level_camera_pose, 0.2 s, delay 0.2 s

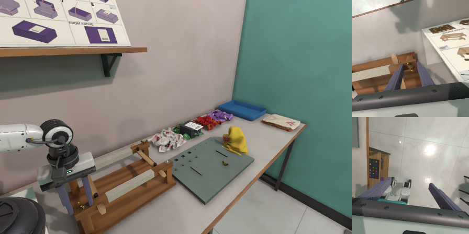R 356 197 27, 0 100 0, 66 0 -75, 128. L -301 463 356, 0 100 0, -81 0 -58, 44. Base. Head 49 24. Camera 613, 0 41 91, 100 0 0
R589549257500600500566500425128 L425616339500600500419500442044 B500500500 E500500

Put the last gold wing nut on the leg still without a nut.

L425613339500600500419500442044
